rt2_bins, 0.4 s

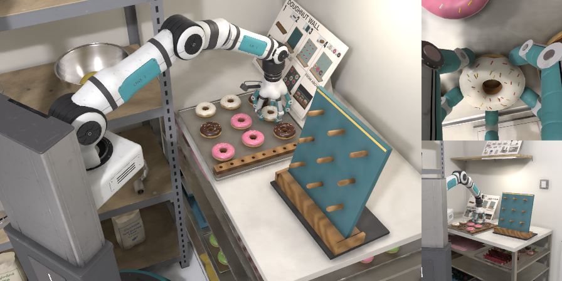R 727 -211 26, 0 0 -100, 96 -28 0, 72, tips 0 -44 146, 42 -14 147, 26 36 147, -26 36 147, -42 -14 147. Base. Camera -563 -835 1146, 62 43 -66, 54 -84 -3

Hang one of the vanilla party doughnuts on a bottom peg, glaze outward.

0 127 128 136 128 128 128 162 128 128 128 128 128 128 128 128 128 128 128 128 128 128 128 128 128 128
